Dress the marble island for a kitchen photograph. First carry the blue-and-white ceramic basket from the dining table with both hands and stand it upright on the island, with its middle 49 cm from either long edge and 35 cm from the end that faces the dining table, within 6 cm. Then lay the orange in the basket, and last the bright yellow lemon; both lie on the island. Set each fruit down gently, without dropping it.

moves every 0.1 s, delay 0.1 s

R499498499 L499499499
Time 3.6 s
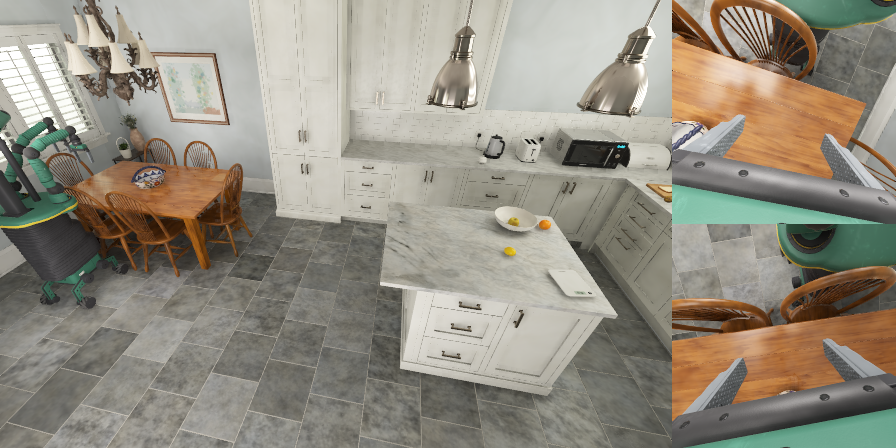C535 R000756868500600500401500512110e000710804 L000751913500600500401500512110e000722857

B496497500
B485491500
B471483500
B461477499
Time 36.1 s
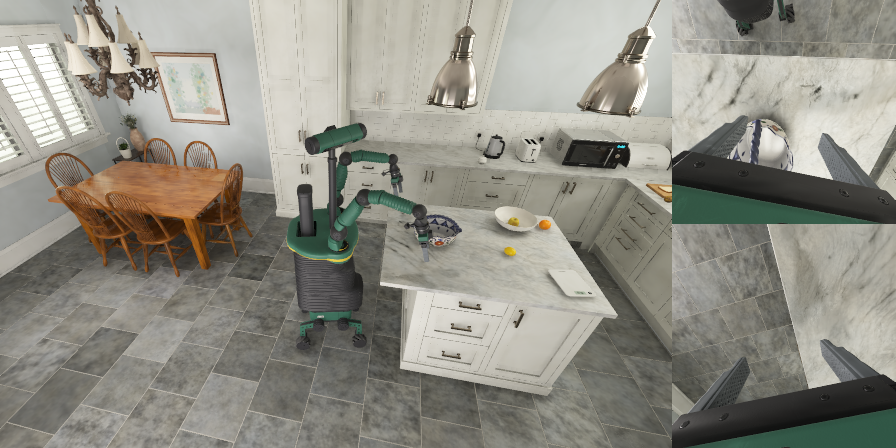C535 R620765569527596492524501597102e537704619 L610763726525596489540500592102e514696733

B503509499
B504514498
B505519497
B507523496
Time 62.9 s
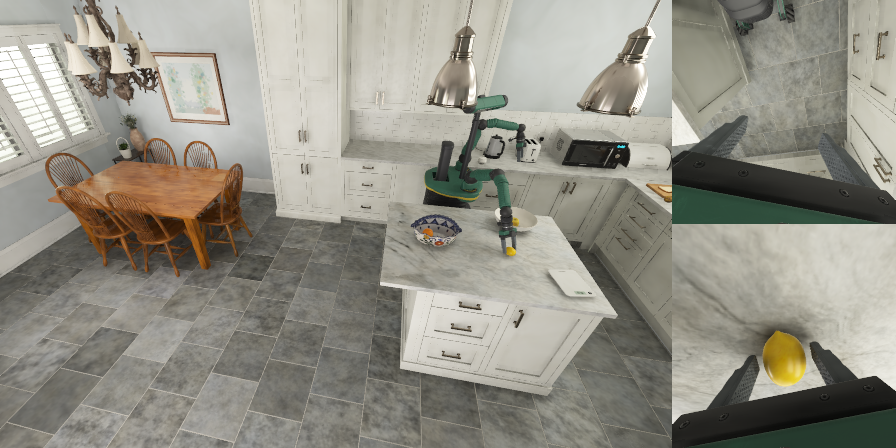C535 R790829648517589457593500537074e784735748 L902763882522596484560500580102e811696912

hold
R499497501500500500494
hold
hold
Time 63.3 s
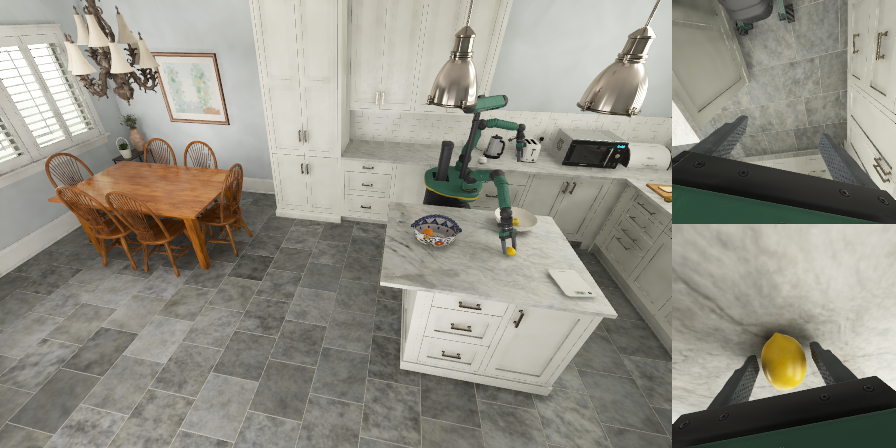C535 R790830648517588457593500537072e784736748 L902763882522596484560500580102e811696912

R500499502500500500494
hold
R499498502500500499494
R499497501
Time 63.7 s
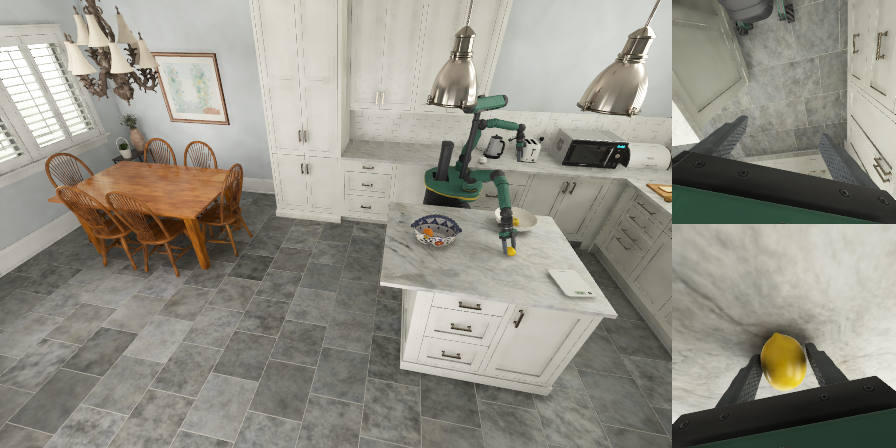C535 R790830648517589457593500537062e784736748 L902763882522596484560500580102e811696912

R499498501500500500494
hold
hold
hold
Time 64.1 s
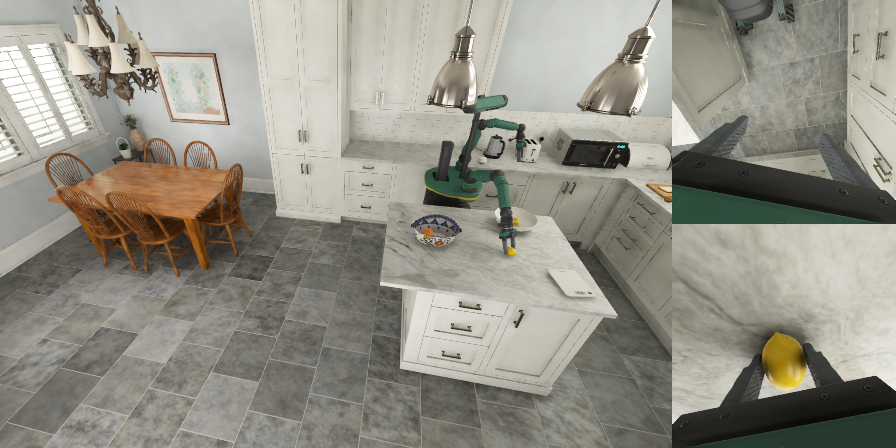C535 R790830648517589457593500537055e784736748 L902763882522596484560500580102e811696912

R499498501500500500494
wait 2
R498480502500502500500
R498462504500503500500
R498448505500503499500
R497442506500504499500e506480514
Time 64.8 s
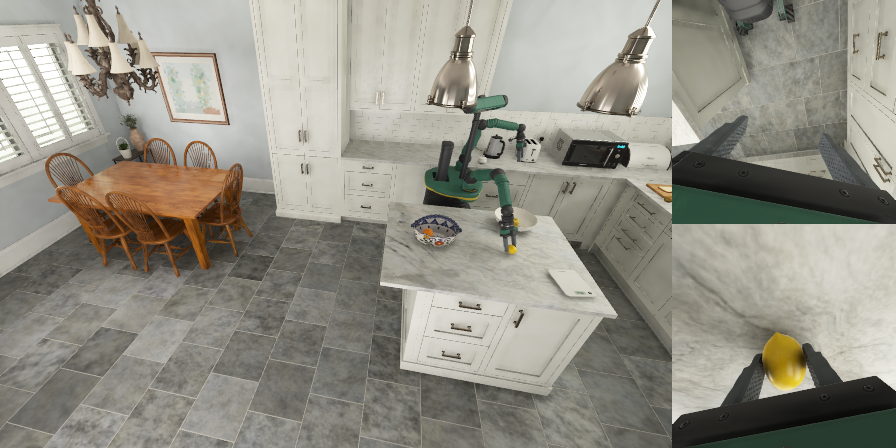C535 R790823648517589457594500535054e785733750 L902763882522596484560500580102e811696912

R497439506500505499500
R496441507500505499500
R488445510500505499500
R478450515500506499500
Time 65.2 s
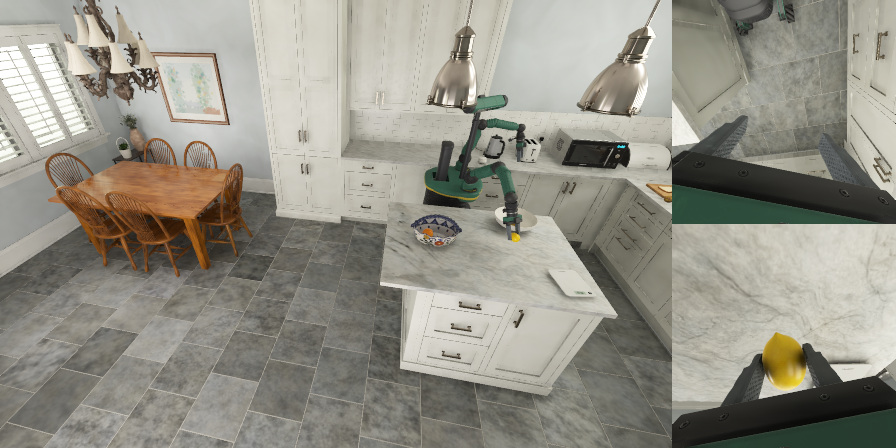C535 R789800650515588456596498529054e787723757 L902763882522596484560500580102e811696912

R465463522501507499500
R456477527501508499500
R451489529501507499500
R449496530501507499500
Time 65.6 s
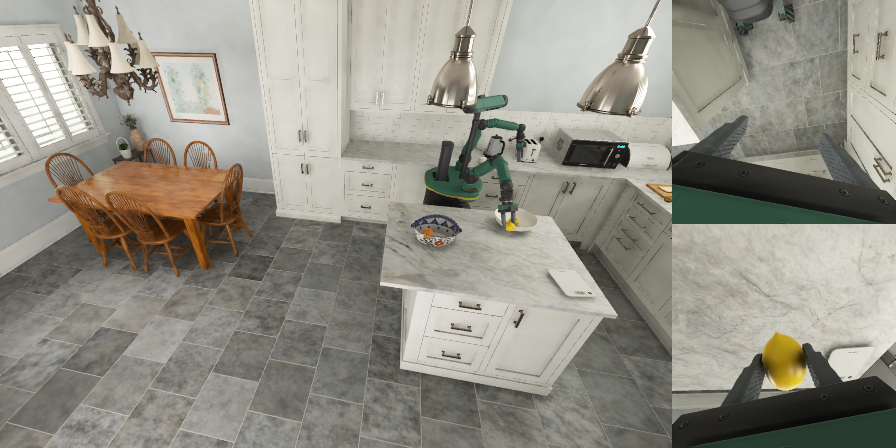C535 R776785658512588455598497519054e783714765 L902763882522596484560500580102e811696912

R448499530501507499500
R449500530500507499500
R450500530500507499500
R450499530501507500500
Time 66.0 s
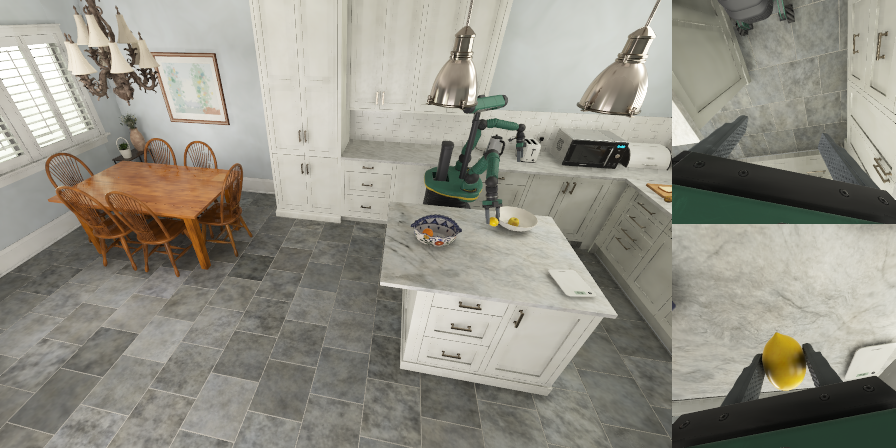C535 R754784670509588454599495509054e776707773 L902763882522596484560500580102e811696912

R449499530501507500500
R449499530501507499500
R449499530501508499500
R449499530500508499500
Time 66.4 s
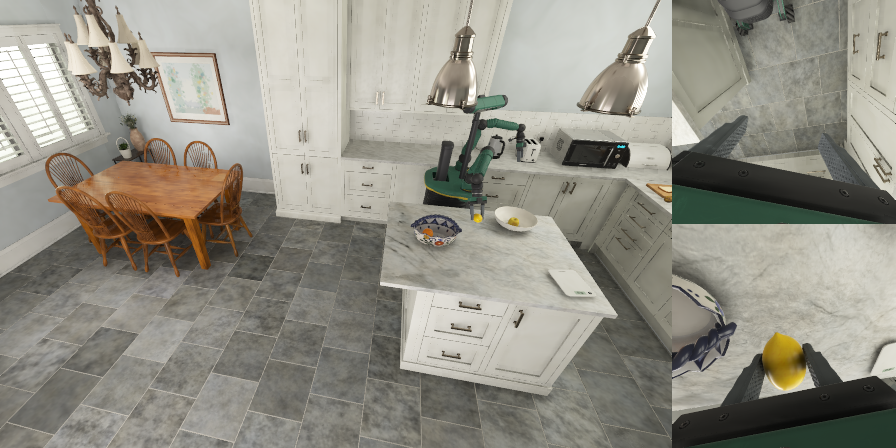C535 R733785682505589454600494499054e770704778 L902763882522596484560500580102e811696912

R449499531500507499500
R450499530501507499500
R450500530501507499500
R449500530500507499500
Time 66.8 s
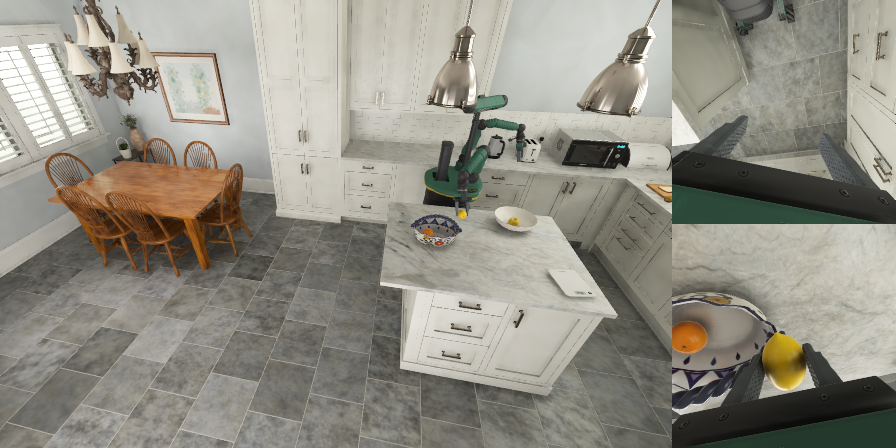C535 R712785695501589454599492488054e763703780 L901763882522596484560500580102e811696912

R449499530500507500500
R453499528501507500500
R471499518
R489499508500502500500
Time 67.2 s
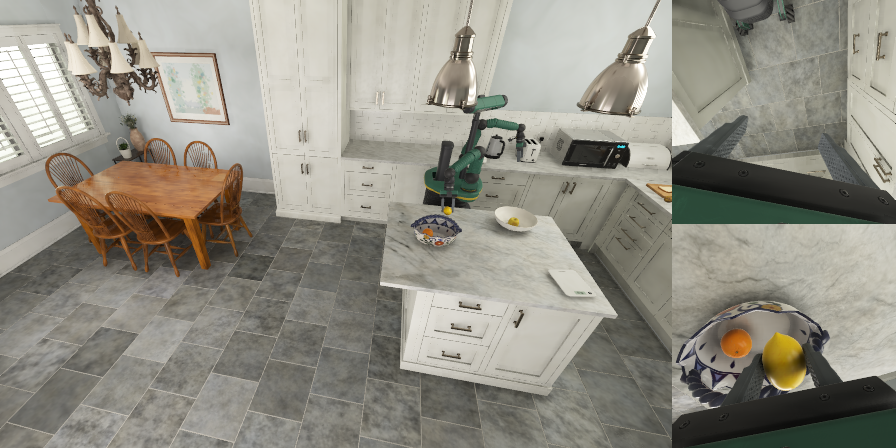C535 R691786707498589455597491478054e755705780 L901763882522596484560500580102e811696912

hold
hold
hold
hold
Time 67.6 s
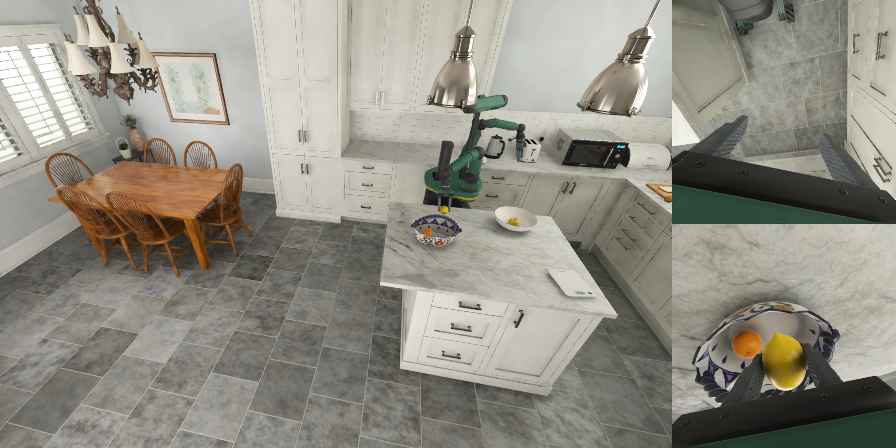C535 R688786708497589455597491477054e754706780 L901763882522596484560500580102e811696912

R494515494502495497500
R489532486505490494500
R490544481505492494500e472537466
R496545480502496497500e483530474
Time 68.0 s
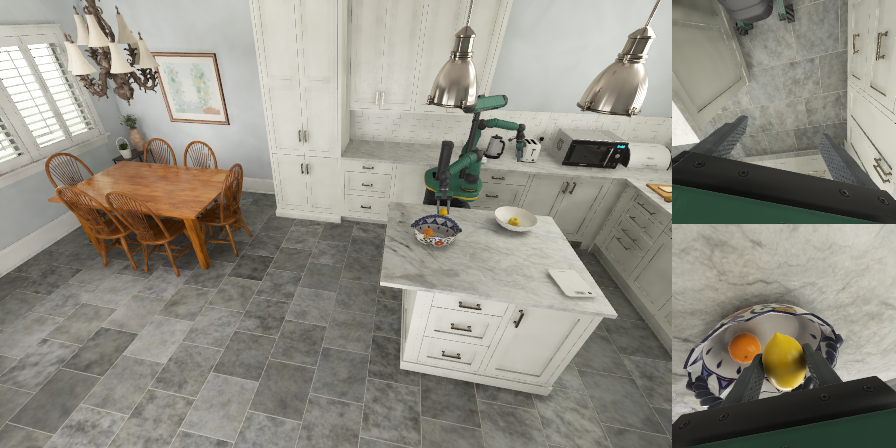C535 R687790707502591458598489481054e748712773 L902764883522596483560500580102e811696912

R502544481
R505542483
R505537486
R504532487
